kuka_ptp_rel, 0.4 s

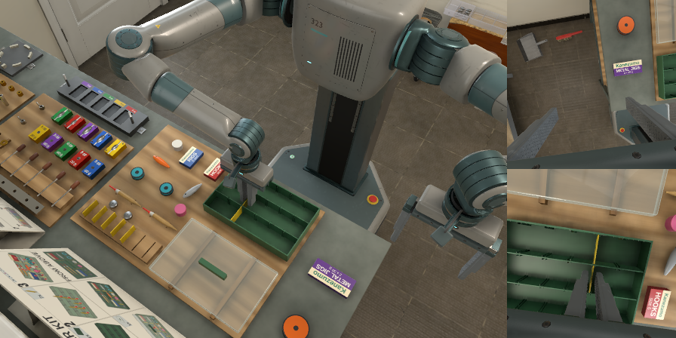R joints 94 19 -105 115 -93 76 -86, 491 -23 43, 0 0 -100, 1 -100 0, 14. L joints 105 69 -83 113 -77 107 -134, 493 422 258, 0 0 -100, 0 -100 0, 128. Torso joints 650. Base. Camera 975 352 1053, -46 -34 -82, -57 82 -1

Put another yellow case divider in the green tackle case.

R: PTP_REL {A1 1.34, A2 0.31, A3 1.05, A4 0.60, A5 1.66, A6 0.87, A7 -0.04}
R: GRIP(13.9)
